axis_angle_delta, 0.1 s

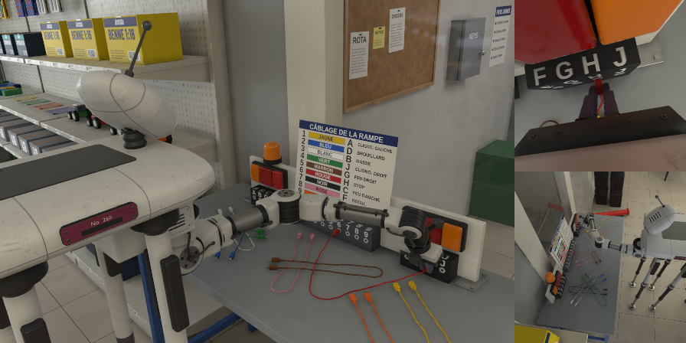R 850 -386 46, 51 0 -86, -2 -100 -1, 12. Base. Camera -255 -865 800, 63 69 -35, 72 -69 -6

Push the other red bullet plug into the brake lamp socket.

position: -0.2 -0.1 0.1; rotation: -0.28 0.43 -0.86 0.1; gripper: 2.4
